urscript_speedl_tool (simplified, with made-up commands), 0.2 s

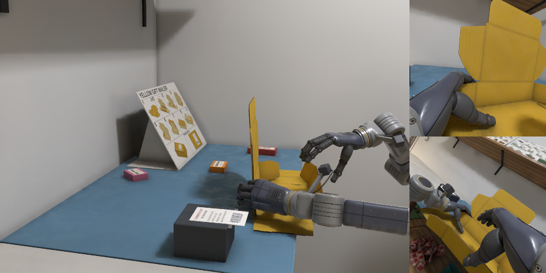R 322 330 1141, -56 81 -16, -78 -59 -22, 90, tips 15 -6 124, 21 99 125, 4 99 126, -13 100 122, -28 98 105. L 149 402 1102, -17 52 84, 88 46 -10, 66, tips 25 2 125, 21 -73 125, 4 -87 125, -12 -85 122, -27 -87 109. Base. Camera 1253, 0 21 98, 100 -1 0

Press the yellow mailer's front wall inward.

right: speedl(in_tool([0.005, -0.004, 0.001, 0.00, 0.00, 0.00]), a=5)
right: rq_move(17)
right: set_thumb([0.000, 0.000, 0.000])
right: set_index([0.000, 0.000, 0.000])
right: set_middle([0.000, 0.000, 0.000])
right: set_ring([0.000, 0.000, 0.000])
right: set_little([0.000, 0.000, 0.000])
left: speedl(in_tool([-0.007, 0.003, 0.000, 0.00, 0.00, 0.00]), a=5)
left: rq_move(37)
left: set_thumb([0.000, 0.000, 0.000])
left: set_index([0.000, 0.000, 0.000])
left: set_middle([0.000, 0.000, 0.000])
left: set_ring([0.000, 0.000, 0.000])
left: set_little([0.000, 0.000, 0.000])
set_base([0.000, 0.000, 0.00])
